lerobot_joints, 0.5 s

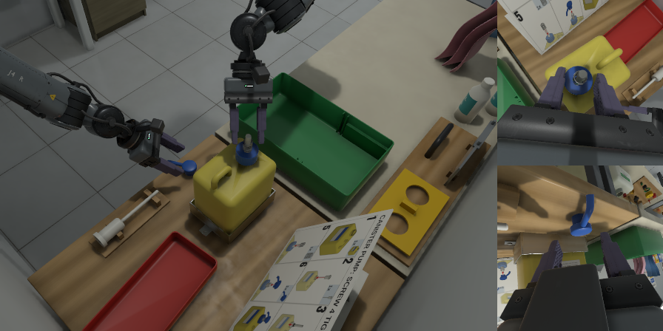R joints 47 57 -124 100 19 -6 -125, 323 -207 62, 40 56 -72, -79 62 4, 60. L joints 54 14 -87 95 -34 -53 -87, 473 -120 229, 52 -38 -77, -60 -80 0, 44. Torso joints 619. Base. Camera 849 -504 887, -40 42 -82, 65 75 7
{"right_j1.pos": 47.1, "right_j2.pos": 57.2, "right_j3.pos": -123.7, "right_j4.pos": 99.6, "right_j5.pos": 19.2, "right_j6.pos": -6.4, "right_j7.pos": -125.3, "right_grip.pos": 64, "left_j1.pos": 53.6, "left_j2.pos": 14.4, "left_j3.pos": -87.4, "left_j4.pos": 95.0, "left_j5.pos": -33.6, "left_j6.pos": -52.6, "left_j7.pos": -86.5, "left_grip.pos": 46, "t1.pos": 619.3, "forward.pos": 0.0, "left.pos": 0.0, "turn_left.pos": 0.0}

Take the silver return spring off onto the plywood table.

{"right_j1.pos": 51.1, "right_j2.pos": 64.1, "right_j3.pos": -119.6, "right_j4.pos": 109.5, "right_j5.pos": 7.3, "right_j6.pos": -15.8, "right_j7.pos": -105.7, "right_grip.pos": 64, "left_j1.pos": 53.7, "left_j2.pos": 13.3, "left_j3.pos": -88.4, "left_j4.pos": 92.4, "left_j5.pos": -31.6, "left_j6.pos": -51.4, "left_j7.pos": -87.7, "left_grip.pos": 4, "t1.pos": 619.3, "forward.pos": 0.2, "left.pos": -0.1, "turn_left.pos": 0.0}
